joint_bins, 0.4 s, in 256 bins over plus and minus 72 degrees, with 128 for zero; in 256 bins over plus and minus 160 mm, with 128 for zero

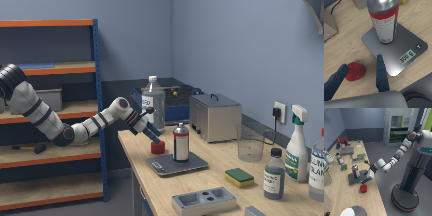R joints 25 21 75 -20 -76 -121, 516 -474 93, 32 -65 -69, -89 -46 1, 86. Torso joints 871. Camera -663 -1186 577, 84 49 -24, 50 -87 -2

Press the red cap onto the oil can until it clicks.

139 119 117 126 135 117 255 128
